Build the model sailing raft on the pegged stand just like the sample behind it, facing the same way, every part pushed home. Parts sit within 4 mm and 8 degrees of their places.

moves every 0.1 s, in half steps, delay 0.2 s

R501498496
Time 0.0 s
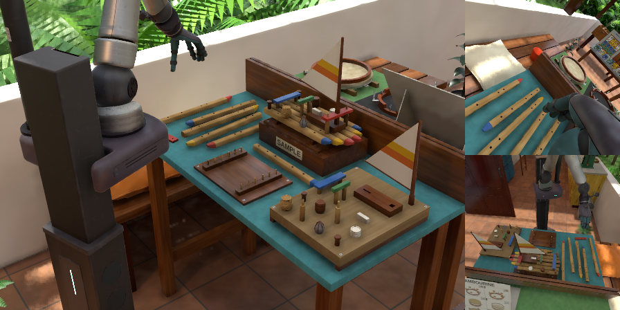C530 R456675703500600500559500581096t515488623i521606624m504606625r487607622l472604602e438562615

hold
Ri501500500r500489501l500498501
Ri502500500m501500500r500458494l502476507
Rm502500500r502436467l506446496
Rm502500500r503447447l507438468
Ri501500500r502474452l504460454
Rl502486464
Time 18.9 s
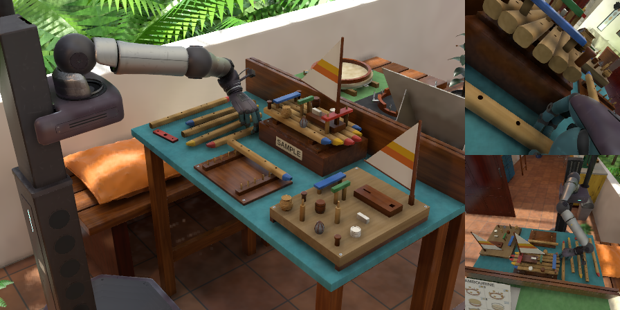C530 R511742711508599489558486420022t515529625i524565626m506567625r490540566l479539559e468658659

Rt501512496i499494498m500493498r500500497l500500497
Rt501513496i499493498l501500497
R499492497t501514496i499493498m499494498r500500497
R499482497i499493498r500500497l501501498
R498462495l500500498
R494440492500498500500m500494498r500500497l500500498
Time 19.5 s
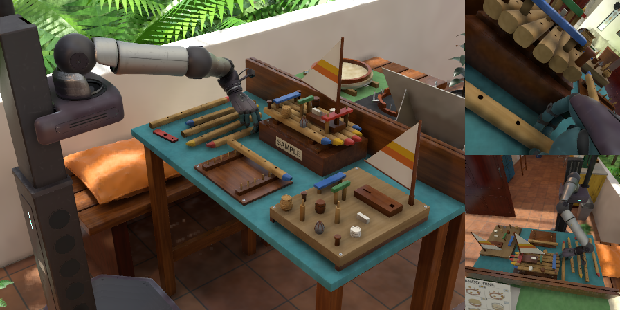C530 R511742711508599489558486420020t515530624i524565625m507565625r490540563l479539556e468658659

R485420476500488500500l500500498e527450448
R467410450500472500500r500501497l500501498e537436405
R447420422500452500500e541426366
R429444399500434500500e533428344
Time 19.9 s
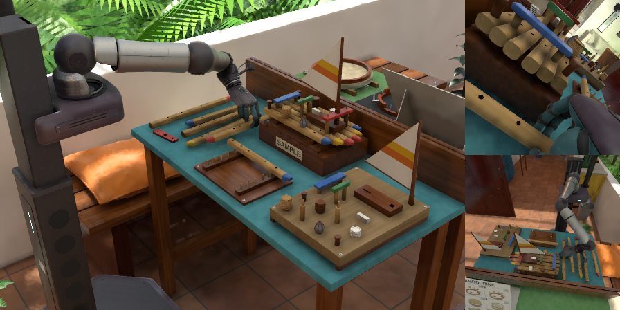C530 R509732709508599489561486422020t515530624i524565625m506565625r490540559l479540554e472650652

R422470384500422500500r500501498l500501498e520430333
R418486376499416502500e504432332
R425494370499412502500e487422326
R433498364499412502500e467418321
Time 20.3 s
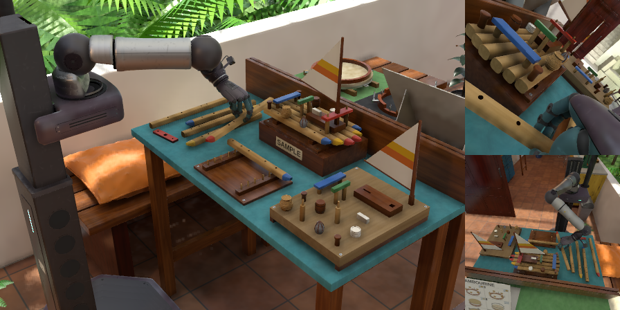C530 R500723693513599493584485448020t515530624i524565625m506565625r490541557l478541552e477638626

R450500359499412502500i499493498r500502499e445410313
R467500357499412502500
R485500368499420504500e397434305
R500502390499432504500e374508291
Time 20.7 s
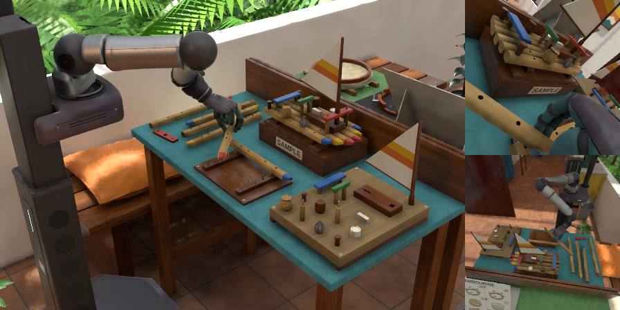C530 R491723672515599500599485495020t515530624i524565625m506565625r490543556l478542551e470624596

R516498412499444502500e369548312
R531496424503450499500e380538358
R550496424503452499500e400506404
R567498417501450498500e423478437
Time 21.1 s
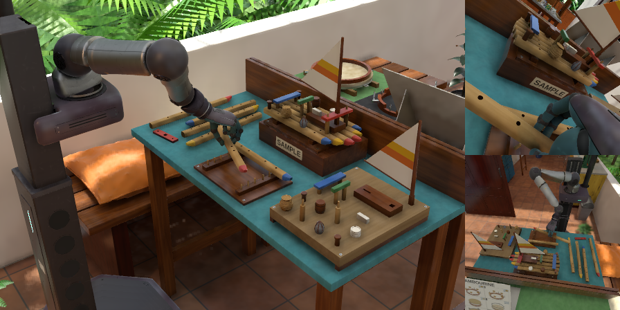C530 R491724654512599504594488533020t515530624i524564625m506565625r490543556l478542551e450626566

R571506425501460498500e451484464
R562516439503474499500e475500481
R540526463e489524488
R521530482e492540487
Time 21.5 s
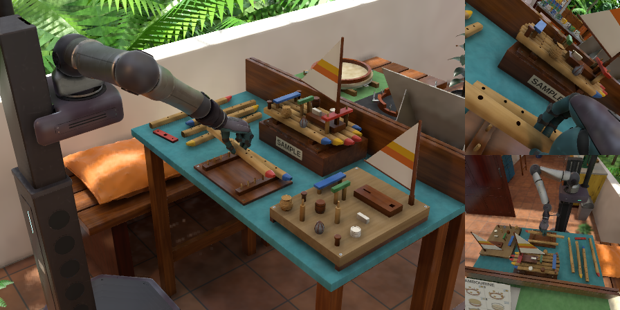C530 R501724642511599507582487555020t515530624i524564625m506565625r490543556l478542551e441624558

R508524494501498498500e496536492
hold
hold
hold
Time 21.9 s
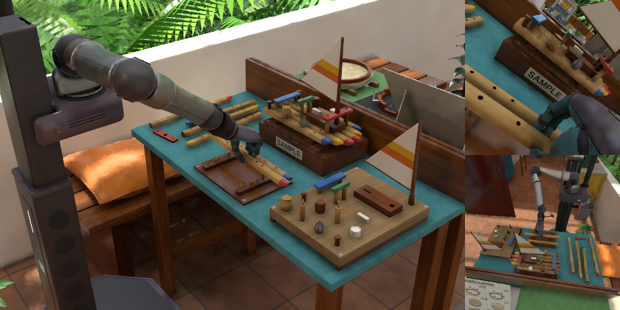C530 R505728638511599508581487558020t515530624i524564625m506565625r490543556l478542551e440628557

R497498501
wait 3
R497498503
hold
hold
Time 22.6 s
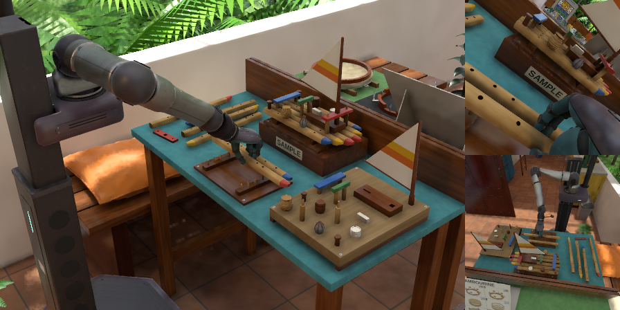C530 R505729638511599508580486558020t515530624i524564625m506565625r490543556l478542551e440629556

hold
R499502504497502501500
R501506504495502502500e512502508
R501506504495502502500e509506505
R501506503e504510501
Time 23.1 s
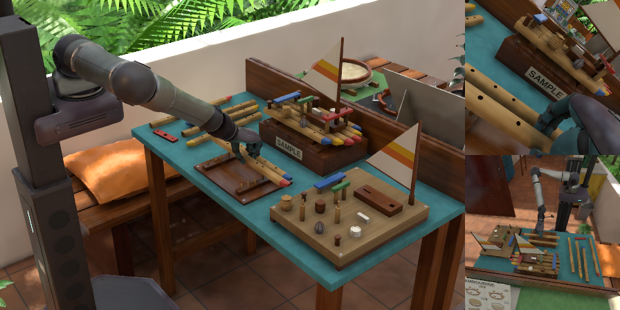C530 R505729639511599508580486558020t515530624i524564625m506565625r490543556l478542551e440629557

R499506502e499516497
R498508499e494522494
R498510499e492530493
R498512499e492530493
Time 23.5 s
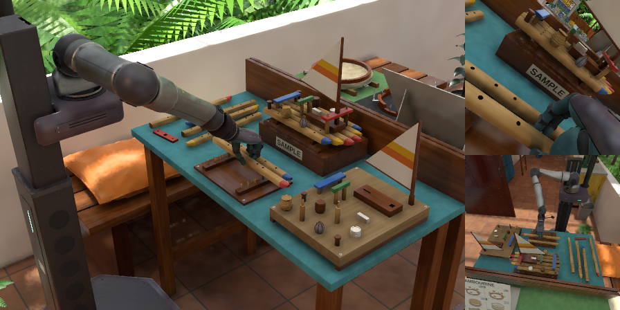C530 R506731639510599506581489557020t515530624i524564625m506565625r490543556l478542551e441631557

Re495522496
R497504501t502513497
hold
hold
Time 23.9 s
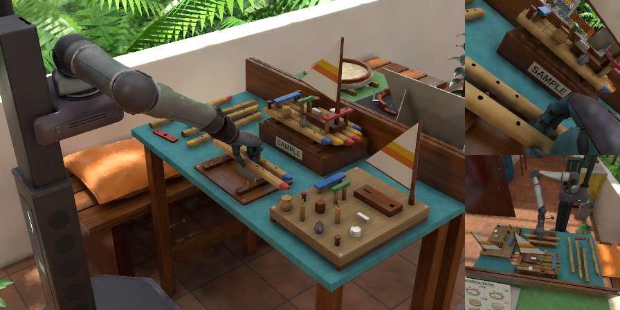C530 R506733639510599506581489557020t515530624i524564625m506565625r490543556l478542551e440636556

hold
R497506501
R497512501
R497520501
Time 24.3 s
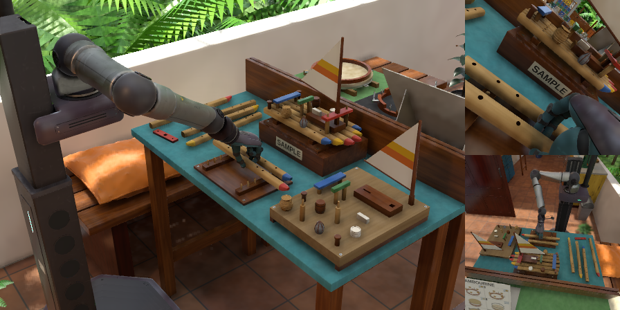C530 R506733639510599506581489557020t515530624i524564625m506565625r490543556l478542551e440636556

R497520501
R497514501
hold
hold
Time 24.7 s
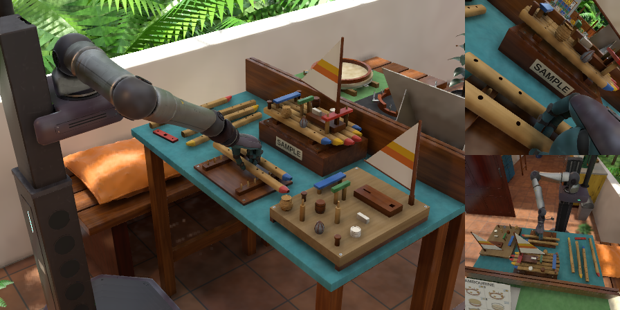C530 R506736639510599506581489557020t515530624i524564625m506565625r490543556l478542551e440639556

hold
Rt501507498i499496499m500497499
R498502499t500501500i500500501m500499500
R498500499t500498500i500502500m500502500
Rt500496500i500504500m500504500
Rt500493500i500506499m500506500r500499502l500499501
R497496501r500496504l501497503
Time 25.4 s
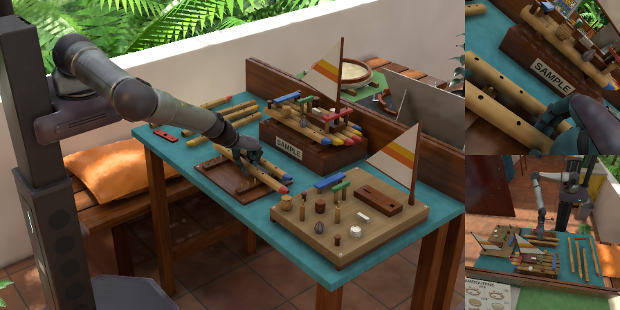C530 R506736639510599506581489557024t515528624i524567625m506567625r490543556l478542551e440639556

R497488501i500502500m500502500r500499505l501498505
R501476498t500499500r500499503
R508462482r500500506
R519452458497500501500l500501503
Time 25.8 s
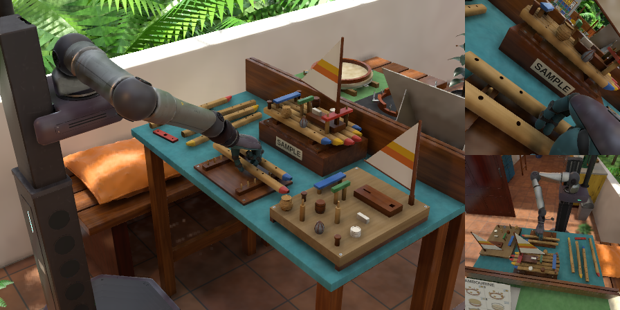C530 R505735639510599506581489557034t515522624i524571625m506571625r490541560l479539554e440639556

R533452425r500499505
R546456393497500503500l500500503
R556458371498500506500
R563456361498500506500e537352587
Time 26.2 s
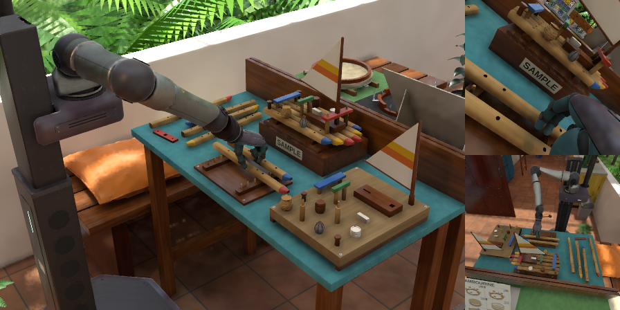C530 R510728629509600505581490558033t515523624i524570625m506571625r490540566l478540558e440623557

R570452355496500505500e542376597
R570450353496500505500e540412590
R569452352495498507500e538448573
R566454354495498507500e535480552
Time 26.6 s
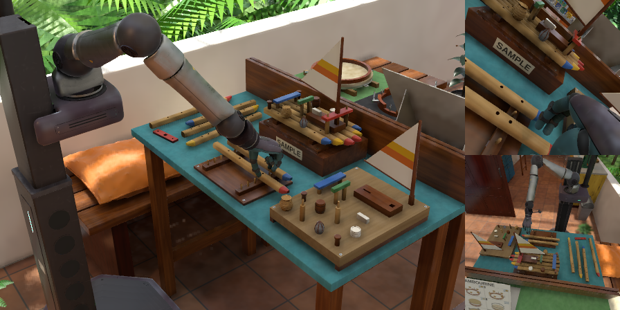C530 R521722606506600503581494558033t515523624i523570625m506571625r490540566l478539559e446602571

R564456355495498507500e532504535
R561458356495500507500e537524528
R555464367e538538520
R549474384497500503500e533550509
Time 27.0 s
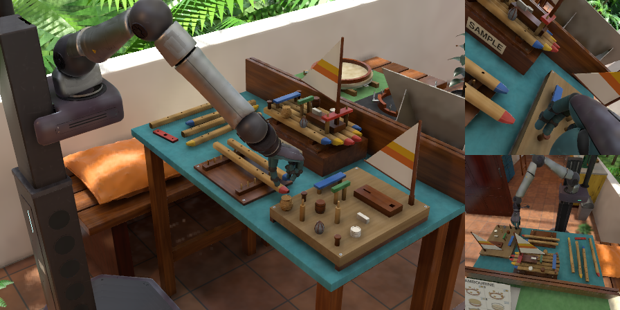C530 R531715584502600501581497559033t515523624i523570625m506571625r490540566l478539559e450599577

R535500417e526556498
R522526448e520558490
R509548475e515556486
R501556490e510550489
